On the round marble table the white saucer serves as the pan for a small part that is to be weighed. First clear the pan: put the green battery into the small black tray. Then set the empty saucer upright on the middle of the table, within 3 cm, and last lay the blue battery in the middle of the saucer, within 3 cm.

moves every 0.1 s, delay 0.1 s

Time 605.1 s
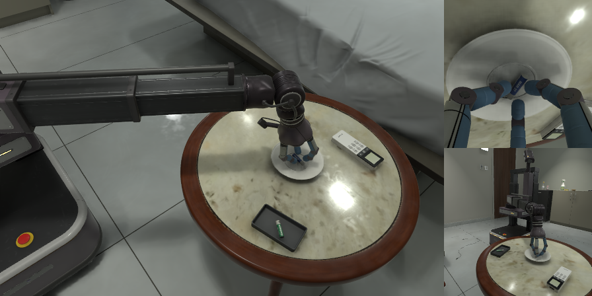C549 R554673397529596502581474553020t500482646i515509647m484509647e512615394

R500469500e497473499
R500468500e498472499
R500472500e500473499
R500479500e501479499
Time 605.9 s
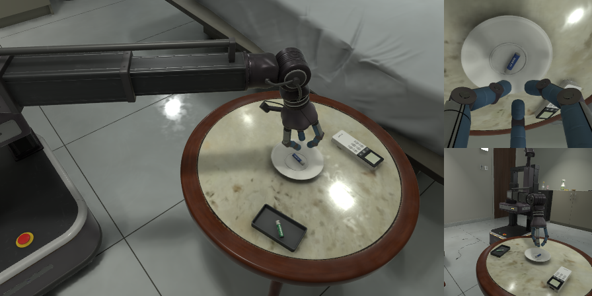C549 R554661397529596502581474553020t500482646i515509647m484509647e512602394

R478499498501500498500t500492500i507504500m493504500
R464498497501500497500t500487500i512506500m489506500
R456497496501500496500t500483500i515508500m485508500
R451497496500500495500t500482500i516509500m484509500
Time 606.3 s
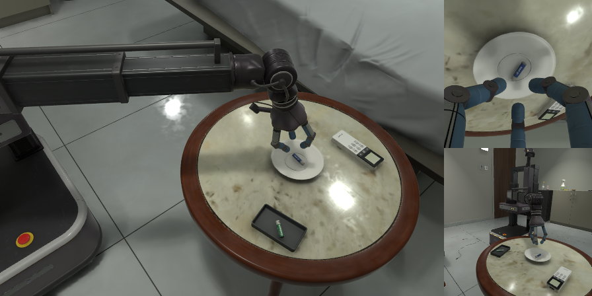C549 R544660396532595503580471553043t500469647i525514647m475514647e500602392

R451497496500500495500t500482500i517510500m483510500
R458497497500500496500t500482500i517510500m483510500
R468498497500500497500t500483500i516509500m484509500
R482499498t500489500
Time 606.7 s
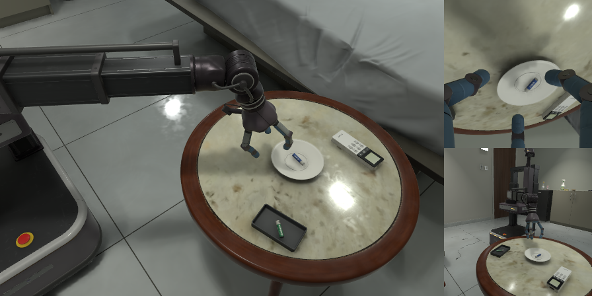C549 R528659395537593503578467553092t500445647i547527647m453527647e481602391

R492500499
hold
hold
hold
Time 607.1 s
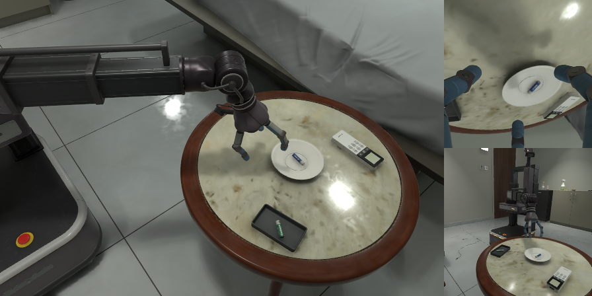C549 R527659395538593503578467553099t500442647i550529647m450529647e479602391

hold
hold
hold
hold
